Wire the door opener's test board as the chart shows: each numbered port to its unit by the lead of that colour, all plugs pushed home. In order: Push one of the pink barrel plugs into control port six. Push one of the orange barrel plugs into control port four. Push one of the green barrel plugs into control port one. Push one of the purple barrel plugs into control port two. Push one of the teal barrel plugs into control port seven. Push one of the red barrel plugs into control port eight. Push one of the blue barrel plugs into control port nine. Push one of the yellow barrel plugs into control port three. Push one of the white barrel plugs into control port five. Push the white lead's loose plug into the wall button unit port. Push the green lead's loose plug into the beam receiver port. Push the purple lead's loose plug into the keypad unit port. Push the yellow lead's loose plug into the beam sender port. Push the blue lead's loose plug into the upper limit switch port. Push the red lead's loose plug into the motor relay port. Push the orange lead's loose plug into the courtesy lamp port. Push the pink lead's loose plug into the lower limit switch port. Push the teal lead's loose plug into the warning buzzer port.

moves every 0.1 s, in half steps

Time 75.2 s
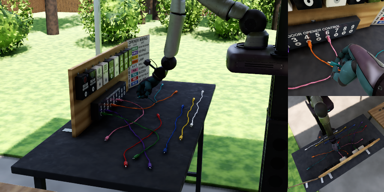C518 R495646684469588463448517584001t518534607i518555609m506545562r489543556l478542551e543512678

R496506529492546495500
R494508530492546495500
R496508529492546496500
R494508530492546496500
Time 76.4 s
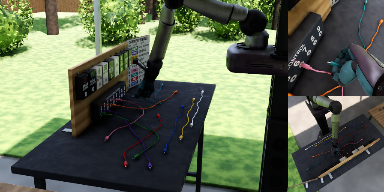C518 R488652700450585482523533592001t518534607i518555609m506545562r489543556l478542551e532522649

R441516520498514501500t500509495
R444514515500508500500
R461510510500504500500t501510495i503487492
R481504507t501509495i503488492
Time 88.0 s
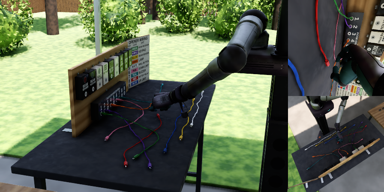C518 R516655667488563577401500485005t517533606i518561608m506543574r490540566l479539559e578570568

R503500501e484486504
Re465468509
Re449456517
R501500502t501496501i500504500e446454520
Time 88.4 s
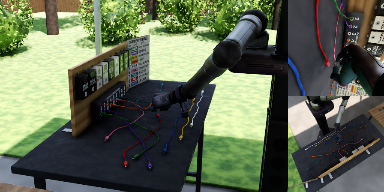C518 R516655667489563577401500485005t517533606i518561608m506543574r490540566l479539559e574566569

R503510501500502500500e465476515
R503524501e486506509
R503530501501502502500e505526502
R503530503t500499500
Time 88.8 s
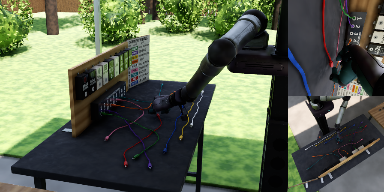C518 R516659667489563577401500486011t518529607i518565608m506544574r490540566l479539559e569564572

R503528501
R503526501
R503518501
hold
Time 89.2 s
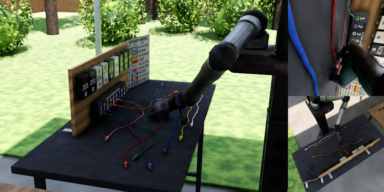C518 R516663667489563577401499486011t517528606i518565608m506544574r490540566l479539559e571569572

hold
Rt500505500i500495500
hold
Ri501495500
Rt501502500i501494500
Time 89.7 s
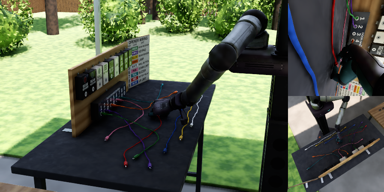C518 R516663667489563577401499486005t517533606i518563608m506544574r490540566l479539559e571569572

hold
Rt501501500i501494500
Rt501502500i501494500
Rt500503500i500496500
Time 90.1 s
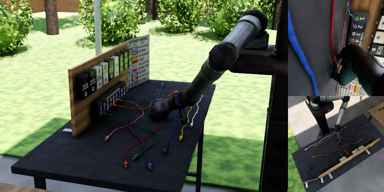C518 R516663667488563577401499486002t517534607i518559609m506544574r490540566l479539559e570569572

Rt501504497i501494496m500500499r500500499l500500499
Rt502511493i503488492m500500497r500500497l500500497
Rt502516490i504483488l501500497
Rm500500497r500500497
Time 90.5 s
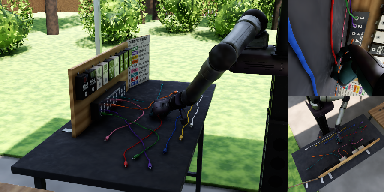C518 R516662667489563577401499486001t518535605i521558608m506544572r490540563l478539557e570569572

Rt502517491i502482489m500500497r500500497l501501498
Rm500500497l501501498
Rm500500497r500500497l500501498
hold
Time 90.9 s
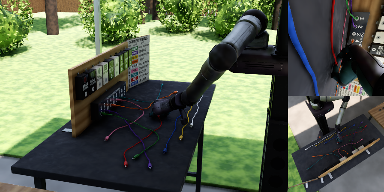C518 R516663667489563577401499486001t517535606i518558608m507544568r490540560l479540554e571569572

R503502503m500500497r500501497l500500498
R503488503500496500500
R502468506500492500500m500500497r500501498l500501498
R495446515501486502500t502516490i503484489m500500497r500501498
R488432524500480504500t502512493i503488492l500501498
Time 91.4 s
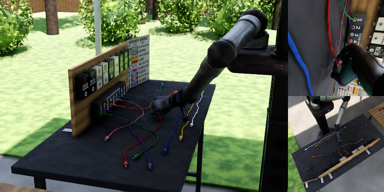C518 R516658668485563576402499482001t518535606i519557608m507544564r490541557l478541552e568565573

R479416540498472505500t501507496i502492495m500501498r500501498
R471402554498466505500r499501499l500501499
R462394565496462506500t501510495i502490494r499502499
R460398570496458506500t501511494i501488493e424492571
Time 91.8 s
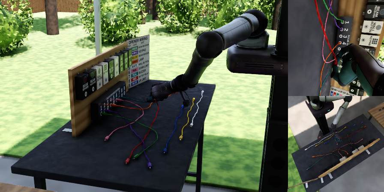C518 R510642675470563572407496464001t518535606i520557608m507545562r490543555l478542550e557558580

R459420573494456507500t501513493i501487492r500501500
R459446575494454507500t502515492i503485491
R459480575494452507500t502517490i503484489
R459510573494452507500i501483488
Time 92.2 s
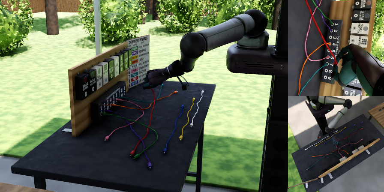C518 R501632687450563559420491441001t517535606i518557608m507545562r490543555l478542550e545563596

R461532572494452507500i504483488
R460546570492452507500
R462552570491452505500e469564657
R460552570491452505500e477548662
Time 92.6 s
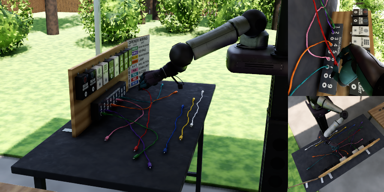C518 R493639699434564539440486421001t518535606i518557608m507545562r490543555l478542550e537577620

R460550570493452505500e487536665
R460550570493452505500e498524667
R457546563492458503500e508518655
R452538554492466503500
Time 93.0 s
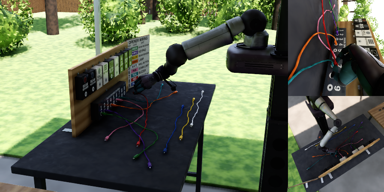C518 R485648710424563516465481408001t518535606i518557608m507545562r490543555l478542550e536582649

R450530538496476501500
R452522526498484501500
R466512513e508498550
R483504506500496500500
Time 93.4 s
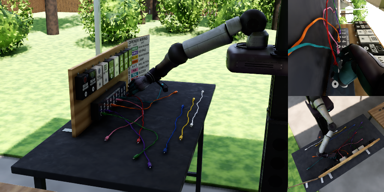C518 R477653715423563505476479405002t518534606i518557608m507545562r490543555l478542550e539584664

hold
Rt502514492i503486491
Rt501510495i502490494m500501499
Rt501508496i502492495m500501500
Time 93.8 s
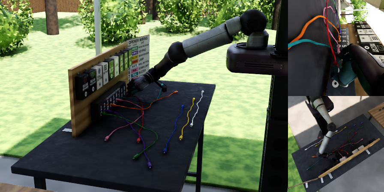C518 R476653715423563505477479405002t518534606i518557608m507545562r490543555l478542550e539583665

hold
hold
R501498497
hold
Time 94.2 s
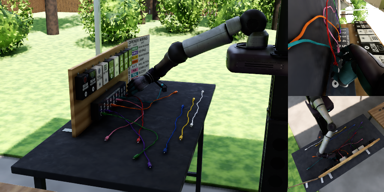C518 R476653715423563505477479405002t518534606i519557608m507546562r490543555l478542550e539583665

hold
hold
R494498502501500502500
R486498503500500504500
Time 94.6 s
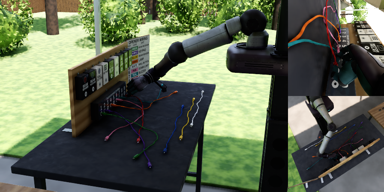C518 R475653715422563505477479405002t518534606i519557608m507546562r490543555l478542550e539583665

R484498504
R486498503
R491498503
R491498503
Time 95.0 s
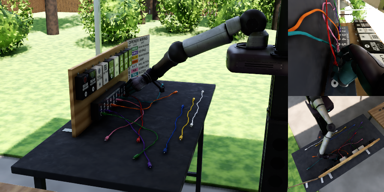C518 R473652716421562505477479405002t518534606i519557608m507546562r490543555l478542550e540583667

R492498503
R492498501
R491498499t501510495i501490494
R489498500t501512494i501489493
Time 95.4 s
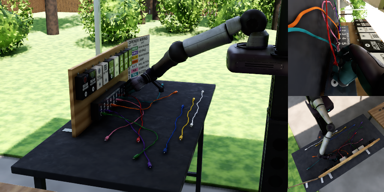C518 R472652716422562505477479405002t519534606i519557608m507546562r490543555l478542550e540583668

R489498500t501513493i502487492
R488498502t501515492i503486491
R488498502t501517491i504484491
R486498503t501518490i504483490
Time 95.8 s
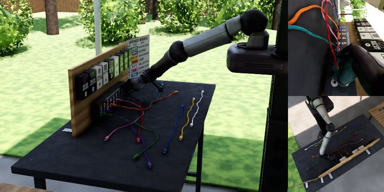C518 R471653716422562505477479405002t520534606i518557607m507546562r490543555l478542550e540583668

R484498504
R484496504t500518490
R484496502
hold
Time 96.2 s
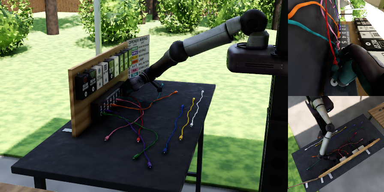C518 R469652717422562505477479405002t521534606i518557608m507546562r490543555l478542550e540582669

R490498502
R494498500
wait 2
R497498499t499509495i502491495
R500498500t500501500i500499500
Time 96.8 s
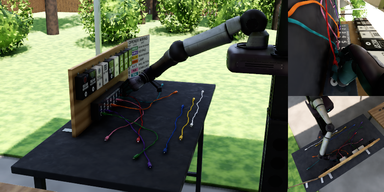C518 R469652717422562505477479405002t521534606i519557608m507546562r490543555l478542550e541582670

R502498499t500498500i500502500
R504500499t500497500
Ri500502500
R506496498t500499500
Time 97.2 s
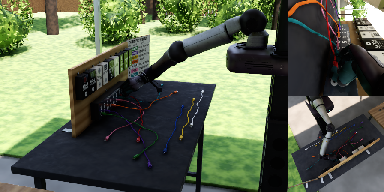C518 R469653717421562505477479405006t521531606i518559608m507546562r490543555l478542550e540582669

R512482498t499501500i499502500m500499502r500499502l500499501
R521466492t498502500m500499506r500498504l500499503
R535456479502496499500i500501500r500496505l501498506
R545454455502488499500t498501500m500500506r500498506l501499503
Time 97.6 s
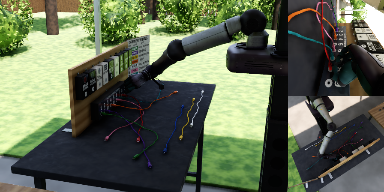C518 R473647715421562504478479405005t519533606i518561608m507545568r490540560l478540555e538580665

R549464424504478499500m500500506l501498505e482498430
R547478397504468499500m500499505
R545486379504462500500m500500502r500500502
R543490373504458500500m500500502r500500502l500500502
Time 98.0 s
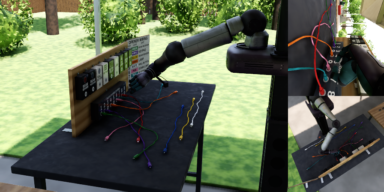C518 R481643697422562492496482402004t518533606i518561608m507544573r490540564l479539558e535580652

R543492373504458500500r500500502e490480422
R541494374504460500500e480442435
R540494372504460500500r500500501e476420441
R542496371504460499500e481424439
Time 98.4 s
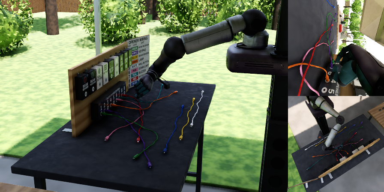C518 R488642674425562476519485403004t518533606i518561608m507544574r490540566l478539560e533573638

R541498370504460499500e491438431
R542498371504462500500e498448430
R542500371503464501500e501442434
R542500371503464501500e501432444
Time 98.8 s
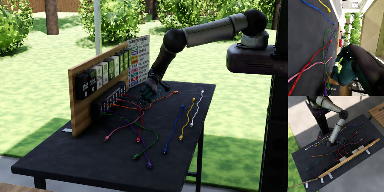C518 R495642651431562462539488409004t518533606i518561608m507544574r490540566l478539560e532563626

R542500371503462501500e502424452
R540498372504462500500e504420458
R540498372504462500500e505420462
R540498372505462502500
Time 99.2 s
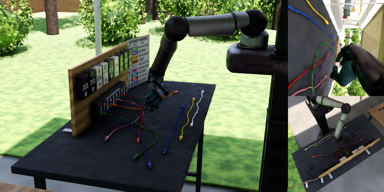C518 R502642628440563450558490419004t518533606i518561608m507544574r490540566l478539560e532549618

R542498371503462503500e515432460
R542500371503464503500e521450452
R540498372503464503500
R541498374503464503500
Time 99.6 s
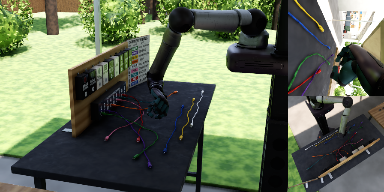C518 R509642605451563439575494434004t518533606i518561608m507544574r490540566l478539560e536539609

R540498372503464503500
R540500372501464504500
R539502375501464504500
R538508379501462504500
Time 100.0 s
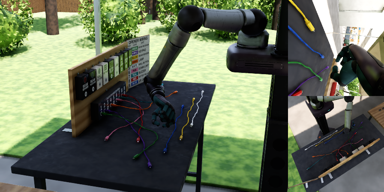C518 R516643582464563431587496451004t518533606i518561608m507544574r490540566l478539560e543537596

R533530398501460504500e536528448
R523552425501460504500e525556463
R512562457501466504500
R506556481501472504500
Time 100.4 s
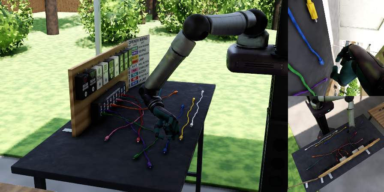C518 R519651569479563425596499472004t518533606i518561608m507544574r490540566l478539560e548544588

R503538497
hold
hold
hold
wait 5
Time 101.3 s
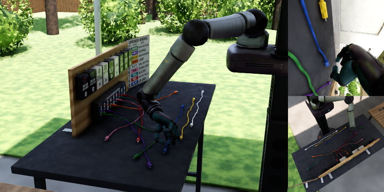C518 R520655569483563424597499477004t518533606i518561608m507544574r490540566l478539560e548549589

R503510503t499495501i499505500
R503524503
R503532503
R501532504499500503500t500499500i500501500
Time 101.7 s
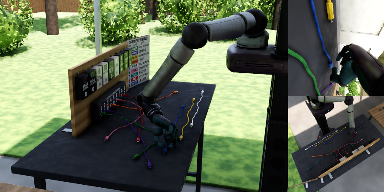C518 R520659569483563424597499477011t517529607i517566608m507544574r490540566l478539560e547552590

R503526503
R503524501
R503514501
hold
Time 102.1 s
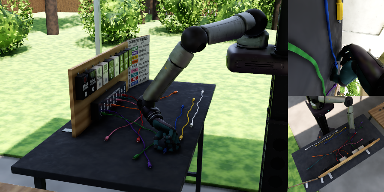C518 R520663569482562424597500477011t517529606i518566608m507544574r490540566l478539560e547556591

hold
Rt501505500i501495500
hold
Ri501495500
Ri500495500
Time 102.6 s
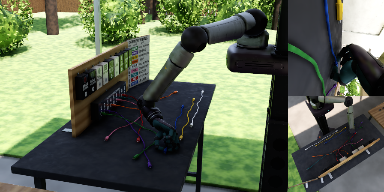C518 R520663569482562424597500477005t517533606i518562608m507544574r490540566l478539560e547556591

Ri500495500
Rt500501500i500495500
Rt500498500i500499500
Rt501505497i501494496m500499498r500500499l501500499
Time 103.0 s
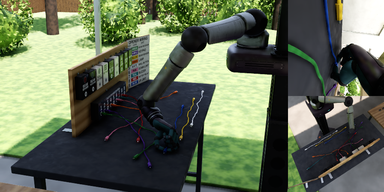C518 R520663569482563424597500477003t517533606i518558608m507544574r490540566l478539560e547556591

Rt502513493i503488492m500500497r500500497l501500497
Rt502517490i503484490m500500497
Rt502516491m500500497r500500497l501500497
Rt502517491i500483490m500500497r500500497l501500497
